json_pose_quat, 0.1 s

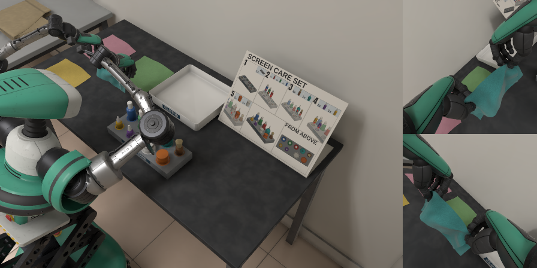R 557 50 154, 7 10 -99, 97 22 9, 0, tips 16 45 122, 21 58 125, 4 55 124, -12 53 122, -28 55 109. L 569 194 153, 5 -12 -99, -94 33 -9, 0, tips 15 -41 124, 21 -53 125, 4 -49 125, -13 -47 122, -28 -49 110. Base. Camera -159 -912 1124, 52 41 -75, 62 -78 1
{"right": {"position": [0.557, 0.050, 0.154], "rotation": [0.002, -0.622, -0.781, -0.060], "gripper": 0.000, "thumb": [0.016, 0.045, 0.122], "index": [0.021, 0.058, 0.125], "middle": [0.004, 0.055, 0.124], "ring": [-0.012, 0.053, 0.122], "little": [-0.028, 0.055, 0.109]}, "left": {"position": [0.569, 0.194, 0.153], "rotation": [0.015, 0.577, -0.814, 0.064], "gripper": 0.000, "thumb": [0.015, -0.041, 0.124], "index": [0.021, -0.053, 0.125], "middle": [0.004, -0.049, 0.125], "ring": [-0.013, -0.047, 0.122], "little": [-0.028, -0.049, 0.110]}, "base": [0.000, 0.000, 0.000]}

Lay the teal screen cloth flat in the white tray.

{"right": {"position": [0.591, 0.038, 0.159], "rotation": [-0.011, -0.621, -0.781, -0.070], "thumb": [0.017, 0.057, 0.117], "index": [0.021, 0.047, 0.121], "middle": [0.004, 0.052, 0.122]}, "left": {"position": [0.603, 0.183, 0.159], "rotation": [-0.001, 0.579, -0.812, 0.076], "thumb": [0.017, -0.061, 0.115], "index": [0.020, -0.042, 0.120], "middle": [0.005, -0.044, 0.123]}}
